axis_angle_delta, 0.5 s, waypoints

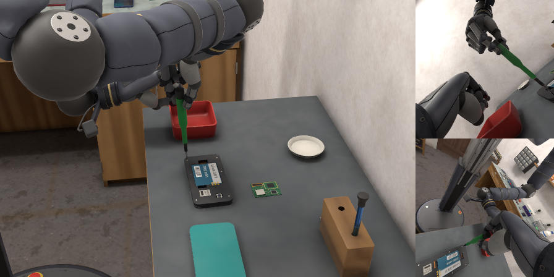R 404 -50 1021, 0 9 -100, -85 53 4, 3, tips 15 34 124, 16 59 125, 6 45 63, -10 43 56, -22 42 50. L 405 64 962, 84 25 -49, -51 3 -86, 0, tips 21 -44 80, 18 -48 125, 6 -43 74, -10 -40 67, -22 -39 60. Base. Camera 509 -868 1489, -6 83 -56, 100 7 -1

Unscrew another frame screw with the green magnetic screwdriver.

right position: -0.4 -0.1 0.1; rotation: -0.01 0.02 -1.00 4.0; gripper: 0.0; thumb: 0.2 1.8 -0.6; index: 0.3 -1.9 -0.7; middle: 0.0 0.0 0.0; ring: 0.0 -0.1 0.0; little: 0.1 -0.1 0.1
left position: 0.5 0.1 0.0; thumb: 0.0 0.0 -0.1; index: 0.0 0.1 0.0; middle: 0.0 0.0 0.0; ring: 0.0 0.0 0.0; little: 0.0 0.0 0.0
base: 0.1 0.0 0.0
